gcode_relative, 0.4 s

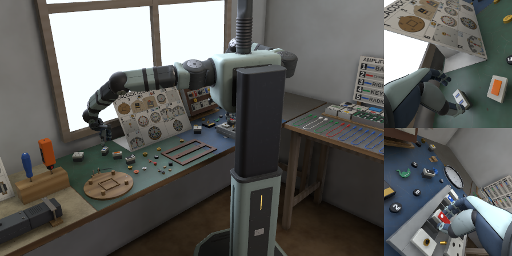R 407 -116 73, 2 -1 -100, 41 -91 2, 16, tips 12 25 104, 20 54 105, 4 54 105, -8 36 47. L 375 585 69, -1 0 -100, -89 46 1, 58, tips 12 -4 105, 20 -74 105, 5 -74 105, -8 -34 55. Base. Camera -1213 645 800, 87 -28 -40, -32 -95 -2

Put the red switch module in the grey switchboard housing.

T1 G91 G1 X-0.6 Y-0.3 Z-3.0 A-0.2 B0.2 C0.0 S1.6
